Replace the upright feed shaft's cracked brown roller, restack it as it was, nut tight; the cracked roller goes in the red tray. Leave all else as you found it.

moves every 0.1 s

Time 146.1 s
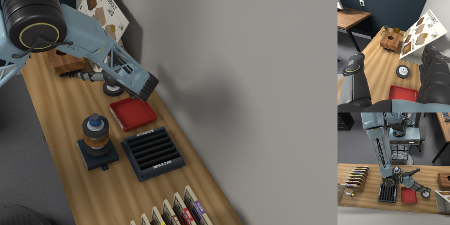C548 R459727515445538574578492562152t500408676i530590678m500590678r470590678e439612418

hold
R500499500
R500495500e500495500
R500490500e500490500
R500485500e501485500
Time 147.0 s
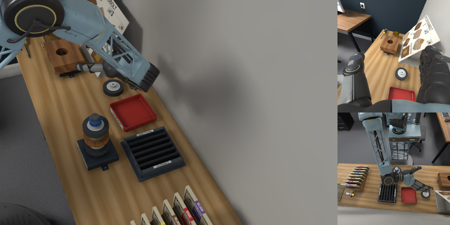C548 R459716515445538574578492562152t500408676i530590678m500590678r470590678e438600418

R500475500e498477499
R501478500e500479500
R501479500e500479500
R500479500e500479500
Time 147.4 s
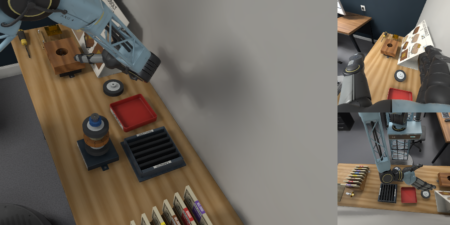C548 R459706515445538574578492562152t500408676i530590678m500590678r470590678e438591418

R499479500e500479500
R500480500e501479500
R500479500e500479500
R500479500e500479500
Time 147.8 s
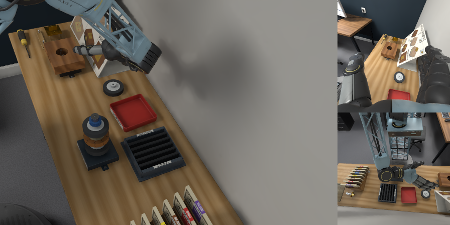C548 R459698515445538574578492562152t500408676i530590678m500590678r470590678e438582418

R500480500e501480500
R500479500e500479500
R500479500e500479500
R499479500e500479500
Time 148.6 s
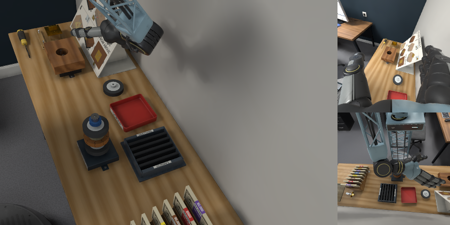C548 R459679515445538574578492562152t500408676i530590678m500590678r470590678e438564418

R500478500e500479500
R500479500e500479500
R500479500e500479500
R500480500e501480500
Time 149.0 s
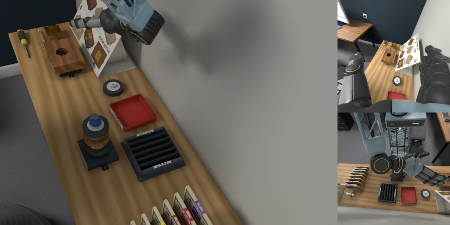C548 R459671515445538574578492562152t500408676i530590678m500590678r470590678e438555418

R500483500e502481500
R500487500e504485501
R500492500e503491501
hold
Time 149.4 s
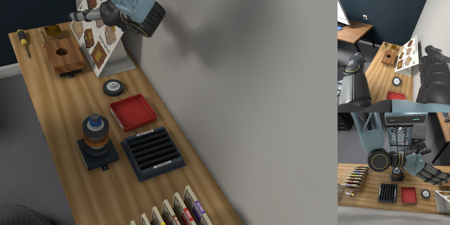C548 R459665515445538574578492562152t500408676i530590678m500590678r470590678e439549418

hold
hold
Ri500504499r500504499
Ri500514494r500514494
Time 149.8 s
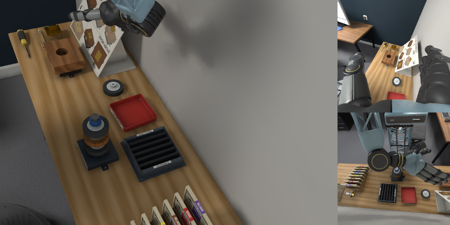C548 R459664515445538574578492562152t500408676i530591678m500590678r470591678e439549418

Ri500522488r500522488
Ri500521488r500521488
Ri500516489r500516489
Ri500514490r500514490
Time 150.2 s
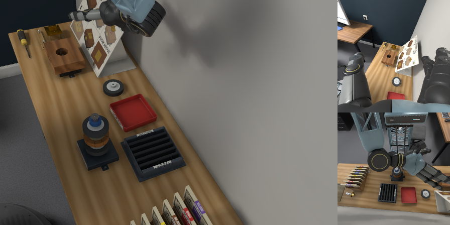C548 R459664515445538574578492562152t500407676i530615665m500590678r470615665e439549418

Ri500506495r500506495
Ri500506495r500506495
Rt500501500i500506494r500506494
R503500493493504502500t500504500m500496500
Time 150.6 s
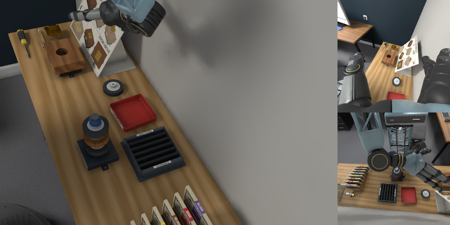C548 R459664515445538574578492562152t500407676i530620662m500590678r470620662e439549418

R507501484483510505500t500507500m500493500
R508502478477514506500t500510500m500490500
R508504477476516506500t500511500m500490500
R507506477477517506500t500510499m500489499
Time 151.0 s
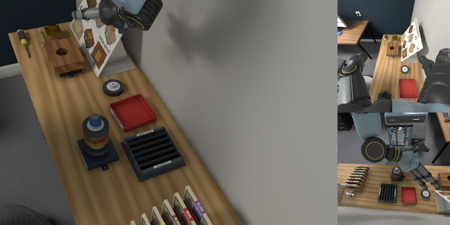C548 R462666507454554570588516546139t500418676i530619662m500580679r470619662e429541420

R506507477477518506500t500508499m500489499
R504508477478519505500t500507500m500490500
R503510478479520504500t500506500m500490500
R502512478480521503500t500507500m500489500
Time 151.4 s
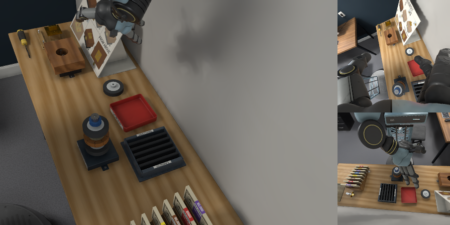C548 R464670497466571562593534512118t500426676i530619662m500567678r470619662e418533423

R501512479480522503500t500507500m500488500
R500512479481523502500t500508500m500489500
R499513480482524501500t500508500m500495500
R498514480484524501500t500509500m500496500
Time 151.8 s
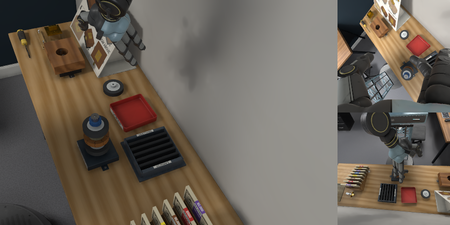C548 R465676488482585549589536471097t500434676i530619662m500555678r470619662e407528426

R498514481485525500500t500509500
R498515481485526499500t500502500
R497515481486526498500t500508500i500504497m500481498r500504497
R496515482488526497500t500499500i500506495m500499500r500506495
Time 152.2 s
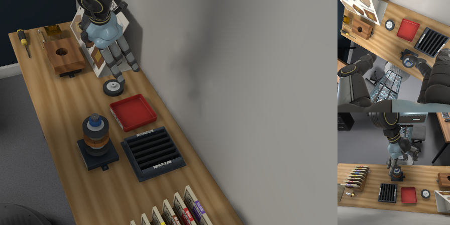C548 R464682479497594535570526434087t500440676i530619662m500550678r470619662e399525430

R496515483489525496500t500502499m500503500
R496515485490523496500t500502500i500503497m500503501r500503497
R497513488492520496500m500505500
R497512489494518496500
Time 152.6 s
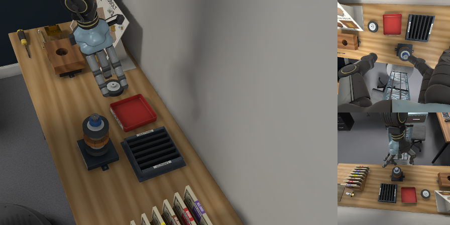C548 R463688473511597520544513411083t500443676i530623659m500550678r470623659e393525437

R497512489495517496500t500502500i500503497r500503497
R496512489495517495500
R497511490495516495500
R496511491496516495500
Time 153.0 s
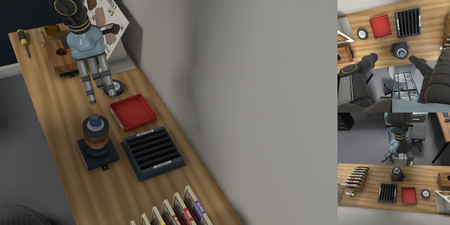C548 R462693468521597509521505402085t500445676i530622659m500553678r470622659e389526446

R497512490496516495500
R496513488496517494500
R496512489496518493500
R495514488497519491500
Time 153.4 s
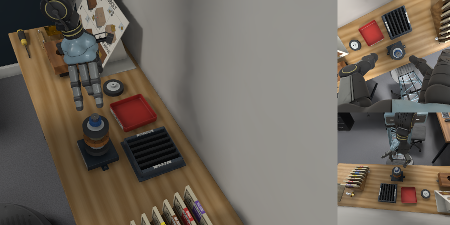C548 R460698463530595498496499400085t500445676i530622659m500553678r470622659e384530460

R495516486497521490500
R495517484497523488500
R494518484498525486500
R495515488499520488500
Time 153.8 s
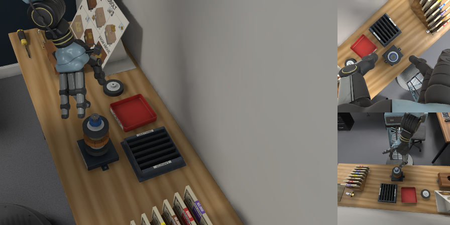C548 R459703457540590485468498405085t500445676i530622659m500553678r470622659e376540480

R498508493499510494500
hold
R500500499
hold
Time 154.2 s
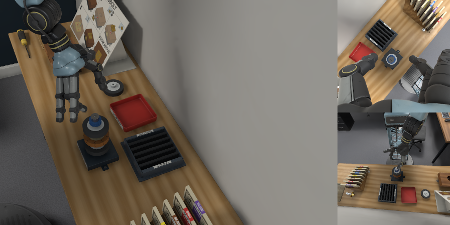C548 R458706455545587478455501411085t500445676i530622659m500553678r470622659e374544486

hold
R500504500503503502500t500501500i500502498m500498500r500502498
R501508501506506505500t500505500m500494500
R502511500507508507500t500508500m500491500
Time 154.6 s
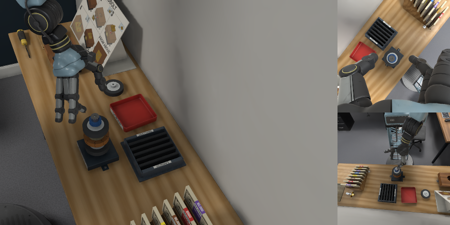C548 R458708455542589480451503413083t500445676i530622660m500551678r470622660e378543484

R502511500508509507500t500511500m500489500
R501511501508509507500t500512500m500488500
R502511501508509507500t500512500m500488500
R501512501507509507500t500512500m500490500
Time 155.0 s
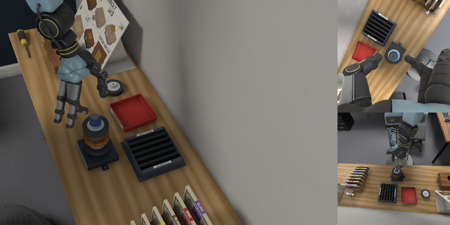C548 R458713455532593484441506419061t500456676i530621660m500540678r470621660e391542477

R501511501507509507500t500509498i500502498m500487497r500502498
R501511501507509508500t500501500i500503497m500499500r500503497
R502511500506509508500t500502500m500500501
R502512500506510508500t500508498i500503497m500490498r500503497
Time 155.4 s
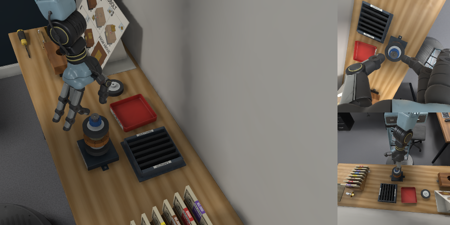C548 R459718456519598491429507430044t500464676i530620661m500532677r470620661e401543472

R501511501506510508500t500520495i500499500m500472491r500499500e524506490
R501511500505510508500t500502500i500504496m500499500r500504496e523507491
R502511500505509508500t500495502i500505496m500511503r500505496e521509495
R501512501505509508500i500505495r500505495
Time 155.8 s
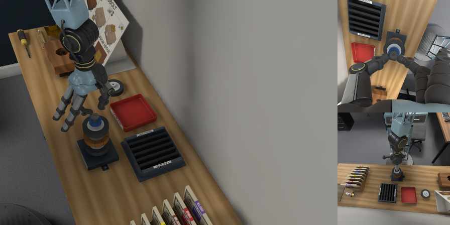C548 R458723456507600496419503442028t500472675i530618663m500523676r470618663e410547469

R502510501504508507500i500505496r500505496
R501506499502505504500i500505496r500505496
Rt500499500i500503497r500503497
R499500500501500500500i500504496r500504496
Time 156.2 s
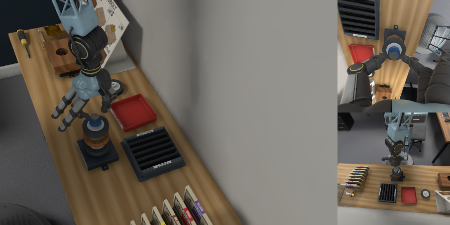C548 R459726456500600499414500449042t500466676i530623659m500532678r470622659e415550469

hold
hold
R500504500t500502500m500498500
R500509499t500505500m500495500
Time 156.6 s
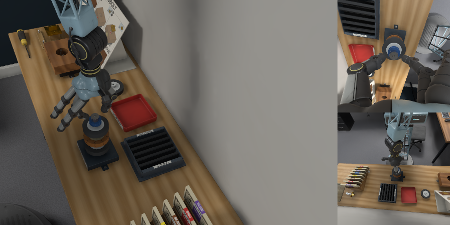C548 R459727457500600500414500449042t500466676i530625657m500532678r470625657e416550468

R501511499
R501509499t500505500m500495500
R499505500t500505500m500495500
R499501500t500505500m500495500
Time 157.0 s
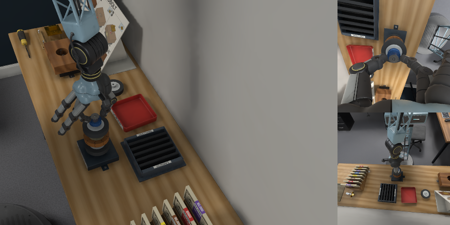C548 R459731456500600500414500449031t500472676i530625657m500526678r470625657e420552467

Rt500505500m500495500
Rt500505500m500495500
Rt500505500m500495500
Rt500506498i500499501m500491497r500499501
Rt500517493i500494505m500474488r500494505
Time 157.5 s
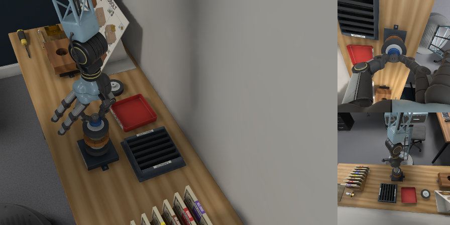C548 R459731456500600500414500449022t500476676i530625657m500522679r470625657e420552467

Rt500528487i500493506m500459477r500493506
Rt500531484i500492506m500454472r500492506
Rt500532484i500492506m500453472r500492506
Ri500492506m500456474r500492506
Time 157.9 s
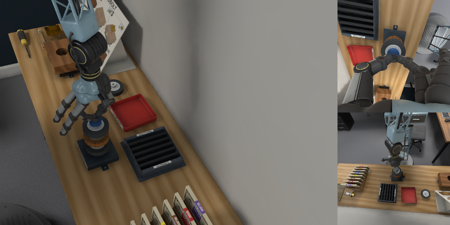C548 R459730456501600500414501449006t500485672i530616664m500515675r470616664e419552467

Rt500524488i500492505m500459475r500492505
R501503503500500501500i500493504r500493504
Rt500515493i500500499m500470484r500500499
Rt500497500i500510494m500494497r500510494
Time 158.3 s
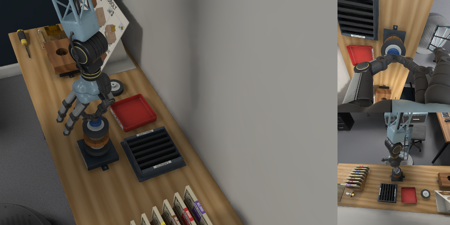C548 R459730456500600500414500449006t500486672i530608669m500515675r470608669e419552468

R500504502500500500500t500484503i500515489m500512502r500515489
Rt500481504i500513490m500516503r500513490
Rt500479505m500518504
Rt500480504m500511502
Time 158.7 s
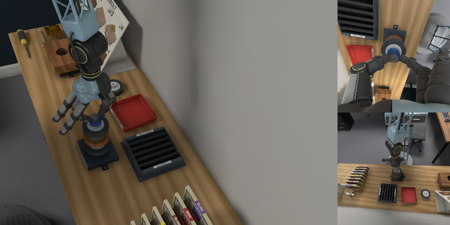C548 R459730456500600500414500449027t500475674i530620661m500525677r470620661e419552468

Rt500492501i500505496m500502500r500505496
Rt500501500
R500499500
Ri500504496r500504496
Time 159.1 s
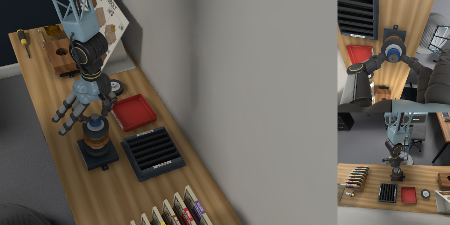C548 R459731456500600500414500449042t500466676i530622659m500531678r470622659e419552468

Rm500499500
hold
Ri500504496r500504496
Ri500503497r500503497
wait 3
Ri500503497r500503497
hold
hold
Rt500505500i500505496m500497500r500505496
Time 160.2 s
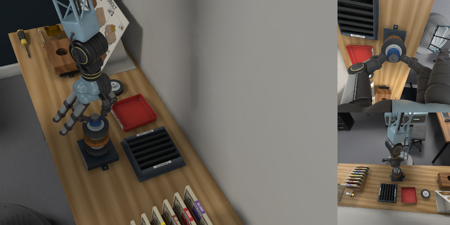C548 R459731456500600500414500449039t500467676i530620661m500530678r470620661e419552468

R500501500t500506500m500495500
Rt500506500m500495500
R500501500t500506500m500495500
Rt500506500m500495500
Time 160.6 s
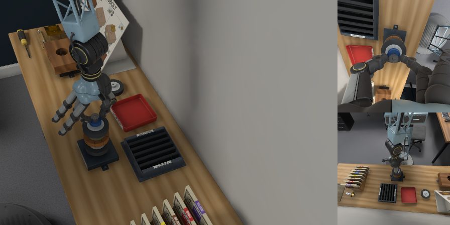C548 R459731456500600500414500449028t500473676i530623659m500525678r470623659e420553468

Rt500506500m500495500
Rt500501499m500495500
Rt500508497i500501499m500490496r500501499
Rt500521491i500498501m500470486r500498501
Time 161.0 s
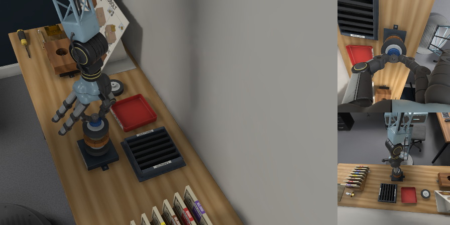C548 R459731456500600500414500449022t500476676i530622659m500521678r470622659e420553468

Rt500534484i500495504m500454473r500495504
Rt500536481i500492506m500451469r500492506
Ri500493505m500451469r500493505
Rt500535482i500495503r500495503
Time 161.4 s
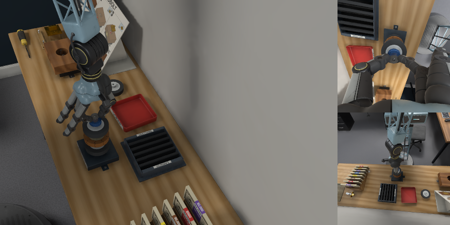C548 R459731456500600500414500449018t500479675i530610669m500520677r470610669e420553468

Ri500499501r500499501
Rt500533483i500501499m500450469r500501499
hold
R498502501500498500500
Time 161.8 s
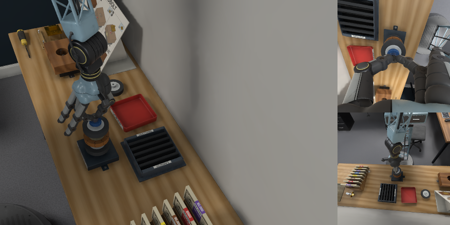C548 R459730455501600500414501449006t500486672i530604673m500515676r470604673e419552468

R500505503500493501500t500525486m500458473
R500505503500485501500
R499505503500475501500t500526486m500457472
R499505503500467501500
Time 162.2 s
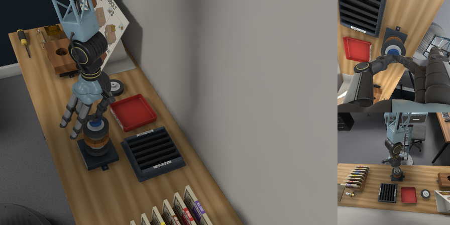C548 R459730456501600500429500429006t500486672i530603674m500515676r470603674e420551465

R498505503500459501500
R498505503500456501500
R497505502500470501500
hold
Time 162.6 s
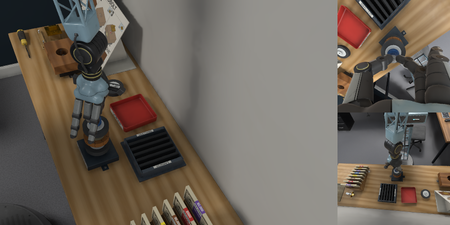C548 R460730456501600500469500405006t500486672i530603674m500515676r470603674e424550459

hold
hold
R496505501499477501500t500522489i500505497m500462478r500505497
R496505501499454501500t500519491m500466481
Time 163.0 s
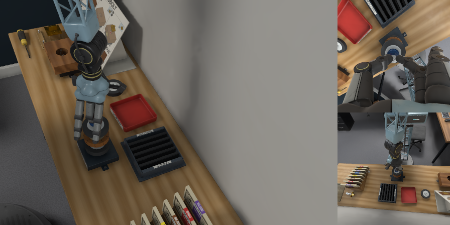C548 R460730456501600500491500400006t500486672i530604673m500515676r470604673e424549457

R496505501499443501500t500517493m500470484
R496505500499442501500t500515494m500472486
R495505499499443501500t500514494m500474487
R495505498499443501500t500513495m500475488
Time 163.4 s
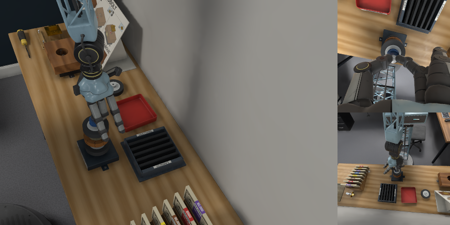C548 R460730457501600501567500426006t500485673i530607671m500514676r470607671e428548450

R496505497498443500500m500476488
R496505496498443500500t500512495m500477489
R497505495498443500500m500478489
R498505494499443500500
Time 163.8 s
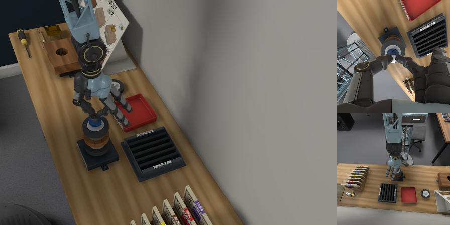C548 R459730458500600501600500500006t500485673i530607671m500514676r470607671e431548444

R499505494499443500500t500512495
R500505493499444499500
R502505493499444499500m500479490
R503505493499443499500
